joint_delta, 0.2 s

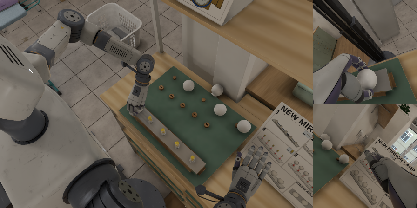R joints 21 85 -72 121 -50 -33 123, 443 -339 135, 46 10 -88, 86 19 47, 30, tips 55 104 75, 27 143 97, 4 153 102, -17 145 97, -40 123 85. L joints 74 41 -110 97 111 -73 -115, 369 174 80, 0 -1 -100, 95 30 0, 46, tips 13 -16 124, 24 -77 125, 6 -76 125, -10 -43 56, -22 -42 51. Torso joints 872. Base. Camera 135 -373 1022, 27 45 -85, 74 -67 -12

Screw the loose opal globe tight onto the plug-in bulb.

R499500500500498499501500t500500500i500499501m500500500r500500500l500500500 L524423462494439400346485t501484497i499507499m500507499r500501500l500500500 B500500500
